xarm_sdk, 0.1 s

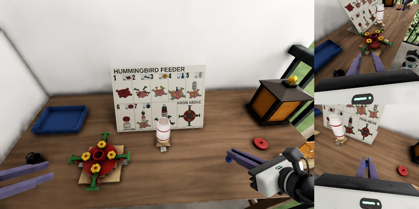R 376 -291 862, 74 23 -63, 30 -95 1, 10. L 362 345 856, 53 -63 -57, -77 -64 0, 40. Base. Head -4 44. Camera 152 -6 1340, 72 -5 -69, -7 -100 0
right.set_servo_cartesian([376.2, -291.5, 861.9, 179.4, -50.9, 17.7])
right.set_gripper_position(66)
left.set_servo_cartesian([361.8, 345.5, 855.8, -179.7, -55.1, -50.4])
left.set_gripper_position(263)
base.move(0.0, 0.0, 0.0)
head.move(-4.0, 44.0)

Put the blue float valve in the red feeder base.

right.set_servo_cartesian([392.6, -240.5, 867.0, 179.8, -51.1, 23.7])
right.set_gripper_position(0)
left.set_servo_cartesian([361.8, 345.5, 855.8, -179.7, -55.0, -50.3])
base.move(0.1, -0.1, 0.0)
head.move(-3.9, 44.0)
